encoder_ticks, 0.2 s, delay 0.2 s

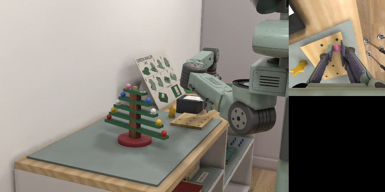R joints 35 100 91 55 81 95 22, 529 -593 79, 0 0 -100, -93 37 0, 19. Torso joints 608. Base. Camera 26 1264 585, 40 -89 -24, -91 -41 2
2450,3186,3083,2669,2973,3128,2295,19,608,0,0,2048

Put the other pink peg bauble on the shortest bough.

2293,3234,3027,2843,2931,3167,2377,11,608,0,0,2048
